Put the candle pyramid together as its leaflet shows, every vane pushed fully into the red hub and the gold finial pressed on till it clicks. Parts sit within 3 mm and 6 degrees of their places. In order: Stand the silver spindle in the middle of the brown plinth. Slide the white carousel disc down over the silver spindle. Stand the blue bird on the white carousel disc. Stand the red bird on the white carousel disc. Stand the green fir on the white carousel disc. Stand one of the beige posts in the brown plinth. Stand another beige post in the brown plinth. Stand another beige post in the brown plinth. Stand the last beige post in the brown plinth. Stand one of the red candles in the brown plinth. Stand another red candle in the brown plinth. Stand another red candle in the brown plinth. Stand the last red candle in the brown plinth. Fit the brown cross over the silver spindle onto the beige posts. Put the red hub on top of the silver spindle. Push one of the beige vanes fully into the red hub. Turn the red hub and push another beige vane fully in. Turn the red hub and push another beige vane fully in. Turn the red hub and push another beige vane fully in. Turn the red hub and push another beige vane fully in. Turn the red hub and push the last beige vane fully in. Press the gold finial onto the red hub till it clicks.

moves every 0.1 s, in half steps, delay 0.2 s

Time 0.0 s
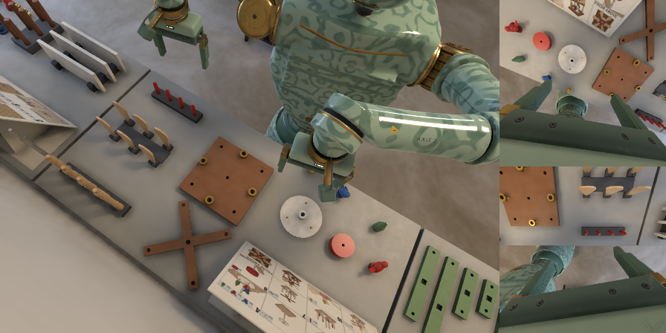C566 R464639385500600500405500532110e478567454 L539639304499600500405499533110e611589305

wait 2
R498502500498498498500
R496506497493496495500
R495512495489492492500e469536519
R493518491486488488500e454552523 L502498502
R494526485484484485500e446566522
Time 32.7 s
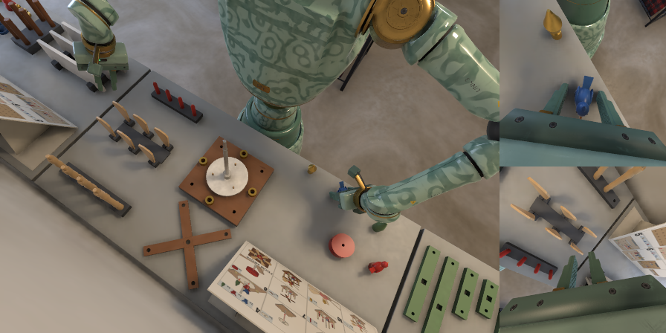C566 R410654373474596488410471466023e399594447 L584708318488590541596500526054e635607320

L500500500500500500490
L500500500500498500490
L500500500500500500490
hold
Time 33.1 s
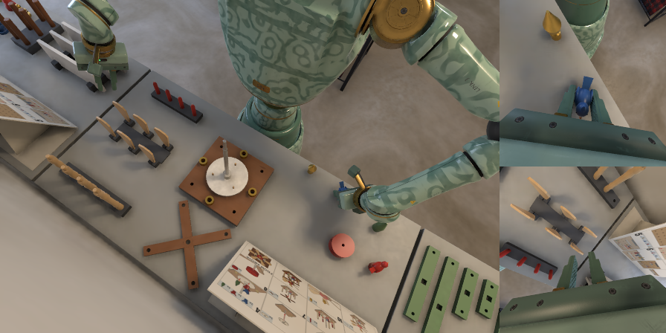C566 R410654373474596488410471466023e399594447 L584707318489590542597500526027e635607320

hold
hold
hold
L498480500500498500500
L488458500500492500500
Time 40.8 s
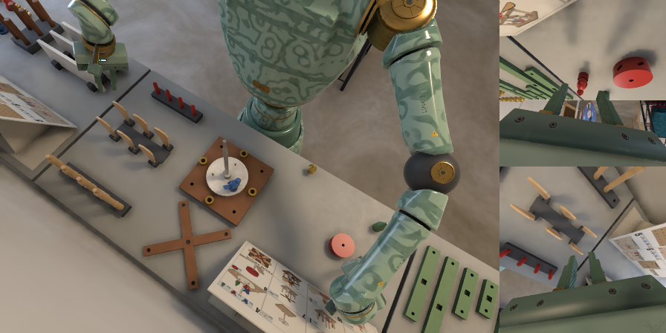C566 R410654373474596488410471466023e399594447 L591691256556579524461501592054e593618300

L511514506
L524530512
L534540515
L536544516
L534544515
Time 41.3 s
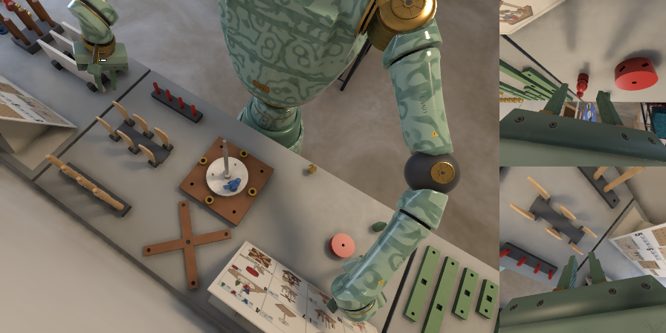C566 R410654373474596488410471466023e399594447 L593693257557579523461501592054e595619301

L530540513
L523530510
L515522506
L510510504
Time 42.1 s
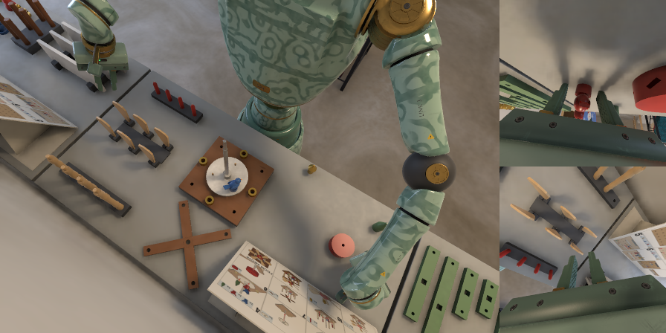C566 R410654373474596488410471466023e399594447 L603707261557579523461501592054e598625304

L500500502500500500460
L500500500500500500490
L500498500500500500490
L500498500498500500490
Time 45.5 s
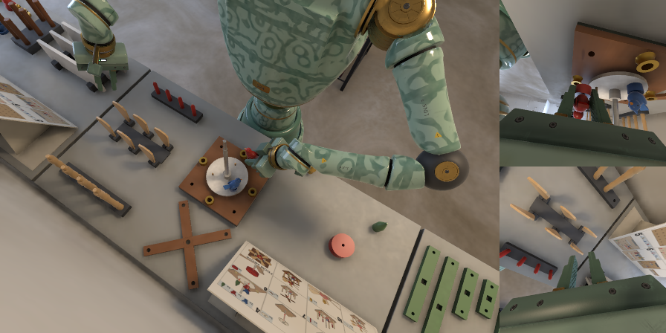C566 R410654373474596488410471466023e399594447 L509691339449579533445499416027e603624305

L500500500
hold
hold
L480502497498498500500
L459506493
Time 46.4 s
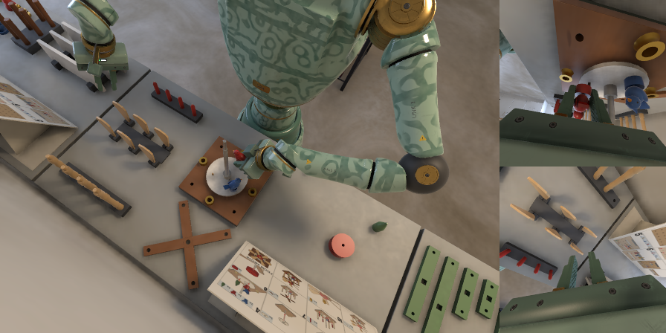C566 R410654373474596488410471466023e399594447 L499693337449580531446498416027e596626304

L500514500
L500514500
L500514500
L500516498
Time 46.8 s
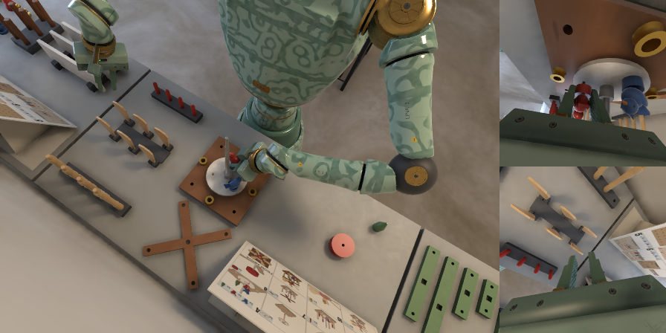C566 R410654373474596488410471466023e399594447 L497696336449580531446498416027e591628304

L500518498
hold
hold
L502508498
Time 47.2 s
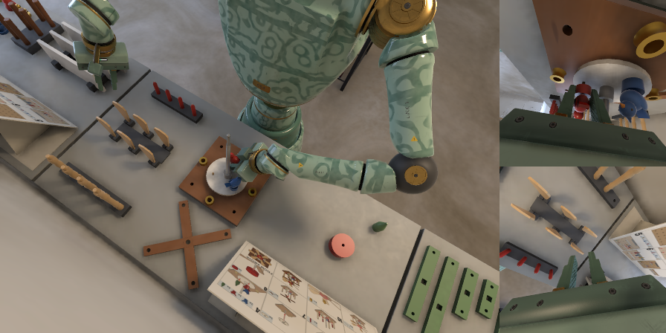C566 R410654373474596488410471466023e399594447 L496696336448579532446498416027e591629304

L502498498
L506490499
L510484502
L517486505
L525490506
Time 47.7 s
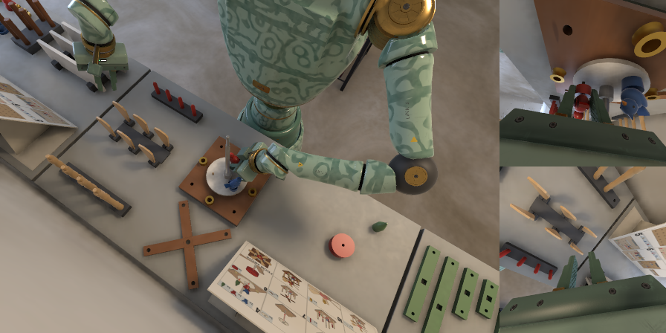C566 R410654373474596488410471466023e399594447 L497695336449580531446498416027e592628304

L531494507
L531494507
L531494507
L529494509
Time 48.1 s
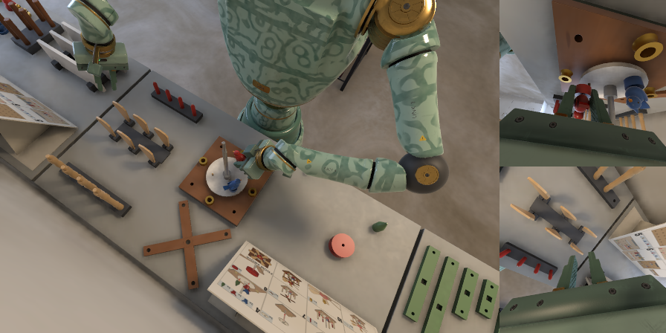C566 R410654373474596488410471466023e399594447 L501693337449580531446498416027e597626304

L521496505e514488500
L510498502
L504498501
hold
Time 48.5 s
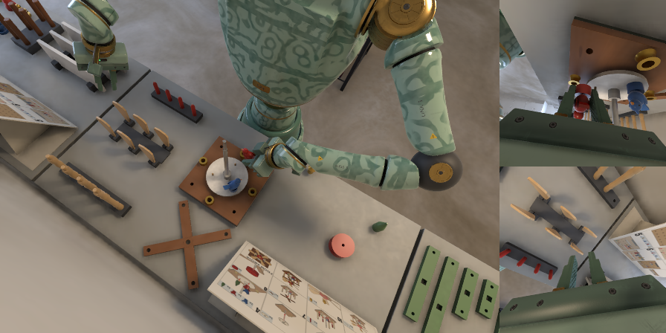C566 R410654373474596488410471466023e399594447 L508692339449580531446498416027e602624305

hold
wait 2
L480502497
L460504494
L449506490
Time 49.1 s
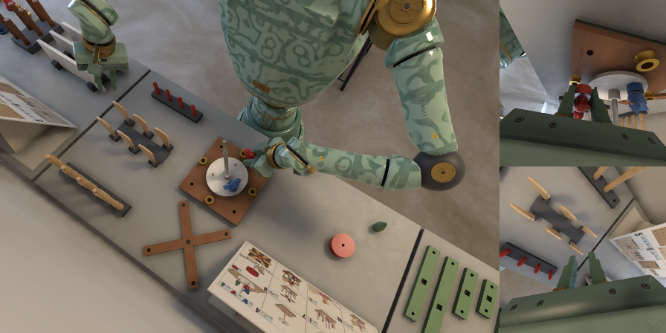C566 R410654373474596488410471466023e399594447 L508692339449580531446498416027e602624305

L451508490
L469510493
L488512498
L500514500
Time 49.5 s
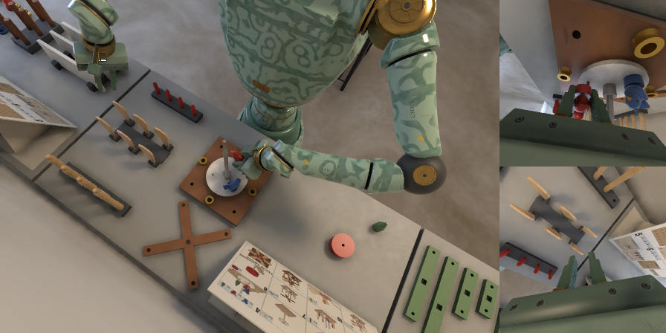C566 R410654373474596488410471466023e399594447 L498693337449580531446498416027e593626303

L502514500
L502512500
L500512500
L500508500
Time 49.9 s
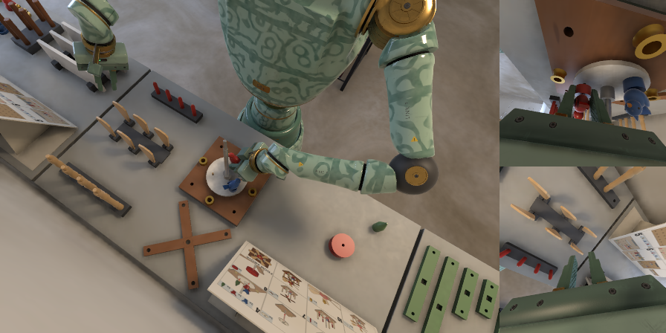C566 R410654373474596488410471466023e399594447 L497696336449580531446498416027e591628304

hold
hold
L502500502500500500511
hold
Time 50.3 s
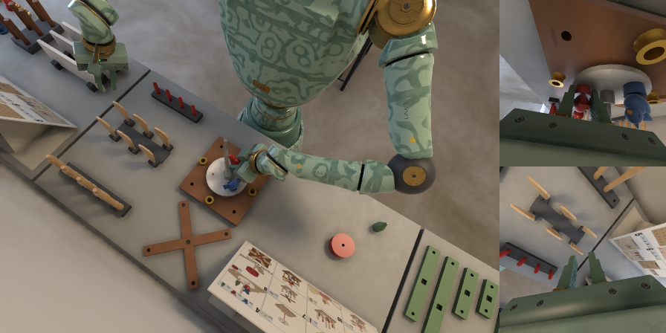C566 R410654373474596488410471466023e399594447 L497698336449580531446498416027e591629304

L500500500
L500500500
hold
hold
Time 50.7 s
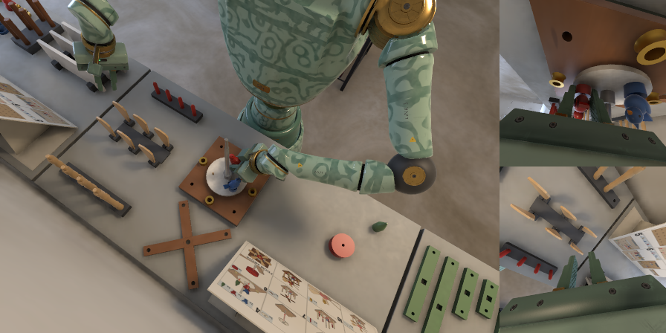C566 R410654373474596488410471466023e399594447 L497698336449580531446498416027e591629305

L507492497
L515476492
L527456484
L538438476
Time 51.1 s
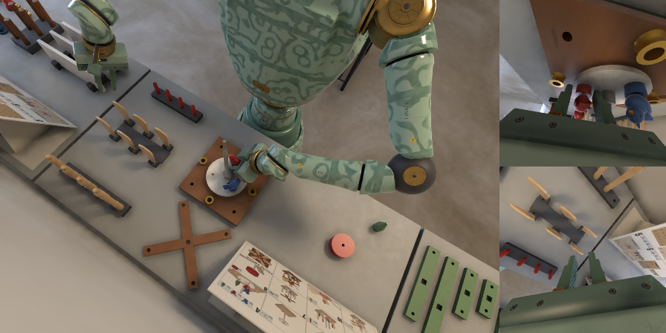C566 R410654373474596488410471466023e399594447 L497698336449580531446498416038e592628304

L551432470500504498500
L566438464498510498500
L581454458496520497500
L599476451496532497500
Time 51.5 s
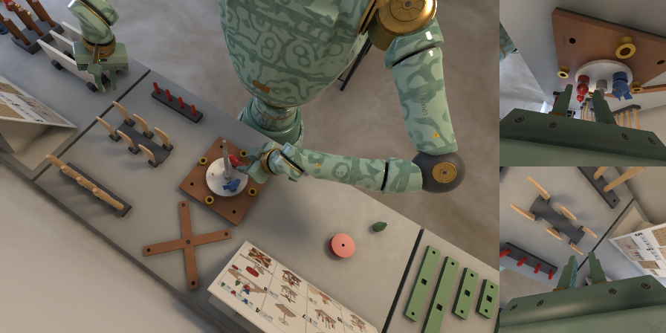C566 R410654373474596488410471466023e399594447 L504687332449580531446498416038e601620303

L611492449494540497516
L616500447494542497500
L614506445495540495500
L614510445495540495500
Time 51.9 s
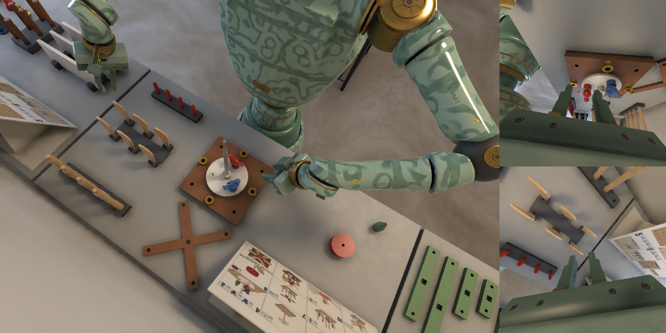C566 R410654373474596488410471466023e399594447 L526679321458582538429496429050e617610306

L616510445494542497500
L616508445494542497500
L616506443493542495500
L616504441493542495500
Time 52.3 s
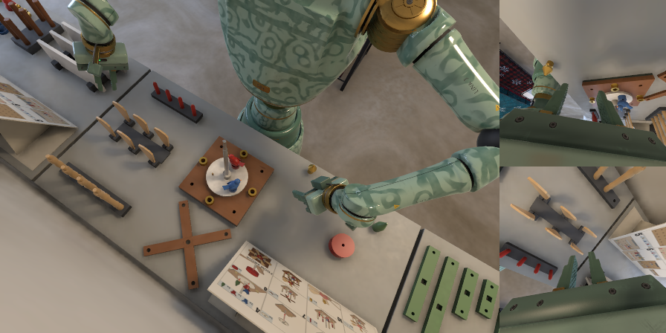C566 R410654373474596488410471466023e399594447 L550681310472585544412495453054e626605312

L610502442493538495500
L601502449495536495500
L588502455495532495500
L575502461494526497500
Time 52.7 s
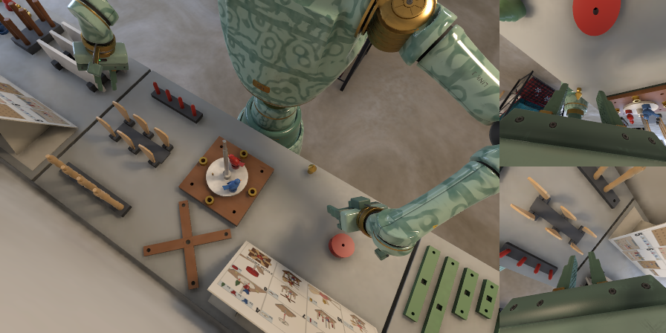C566 R410654373474596488410471466023e399594447 L574681298487588546402495481054e631602315

L579506462494526497500
L594514456495532495500
L593522462495532495500
L572534477494526497500
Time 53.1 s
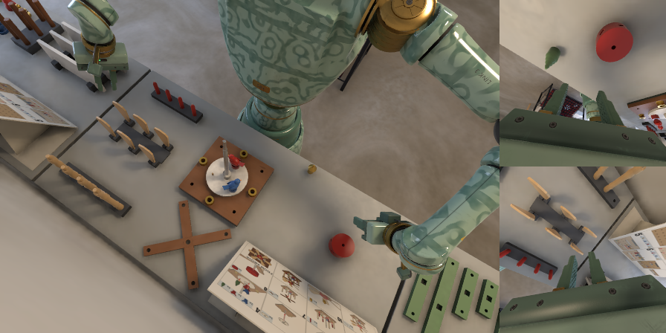C566 R410654373474596488410471466023e399594447 L592682289498590544400497502054e633602316

L546532493496516497500
L520518499
L504508501
hold
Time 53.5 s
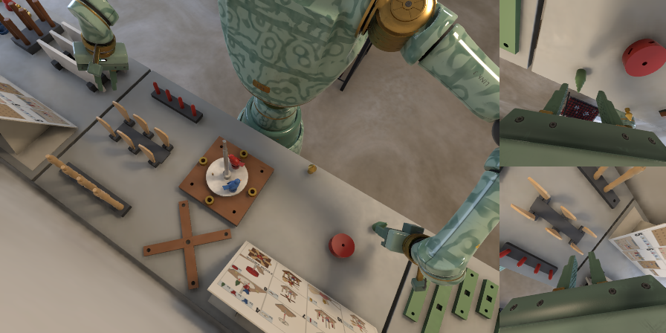C566 R410654373474596488410471466023e399594447 L608688283508591541402499521054e633603317

hold
hold
hold
hold
L503516509
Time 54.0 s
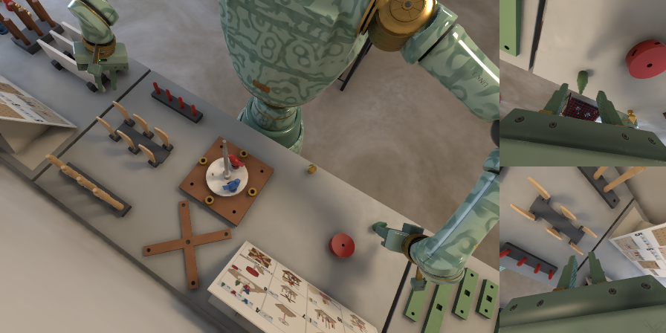C566 R410654373474596488410471466023e399594447 L608689283509591540402500521054e633603317

L506532515e496502497
L505544521
L505550521
L506550523
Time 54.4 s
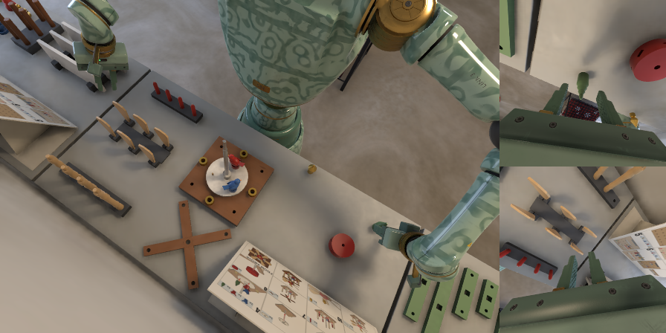C566 R410654373474596488410471466023e399594447 L609693285509591541402500521054e632604316

L505544521
L503532517
L502522512
L501512506
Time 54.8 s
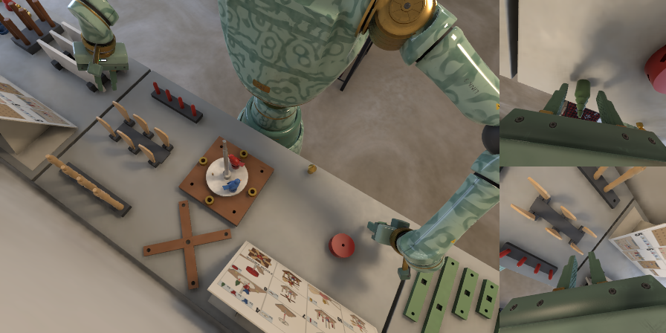C566 R410654373474596488410471466023e399594447 L610704290509591541402500521054e631607316

hold
hold
L500498500500500500460
L502498500500500500460
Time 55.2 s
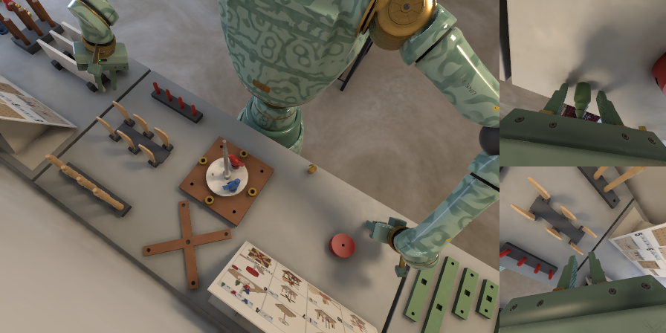C566 R410654373474596488410471466023e399594447 L610707291509591540402500521054e631608316

L500498500500500500460
L500500500500500500490
L500500500500500500490
L500498502500500500490
hold
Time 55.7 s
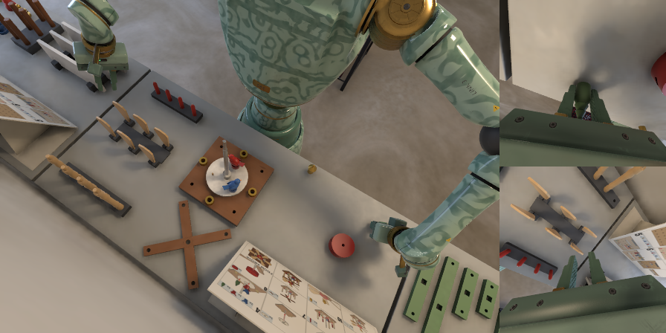C566 R410654373474596488410471466023e399594447 L610706291509591540402500521027e631608316

hold
L502500500
hold
L500500500
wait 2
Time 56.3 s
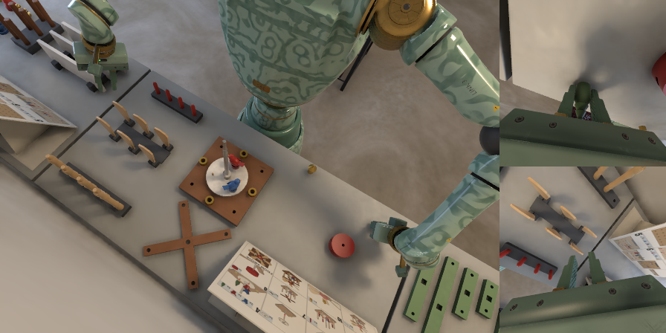C566 R410654373474596488410471466023e399594447 L610706291509591540402500521027e631608316

L494476499
L484452498
L451440492
L415438489
L393442487
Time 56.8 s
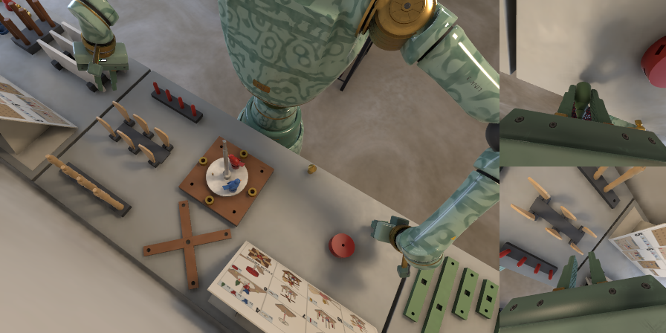C566 R410654373474596488410471466023e399594447 L607700290509591540402500521027e632606317

L384448492
L379456497
L378464501e440504458
L378472505500502500500
